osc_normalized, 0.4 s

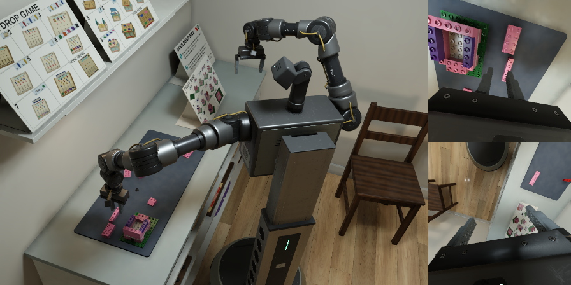R 453 61 1298, 0 0 -100, 0 100 0, 110. L 50 726 900, 0 0 -100, 51 86 0, 30. Base. Camera -1102 649 2266, 73 -21 -66, -22 -97 6

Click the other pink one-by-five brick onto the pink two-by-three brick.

[0.000, 0.000, 0.000, 0.000, 0.000, 0.000, -1.00, 0.159, 0.078, -0.207, -0.004, 0.002, 0.015, 0.46, 0.000, 0.000, 0.000]
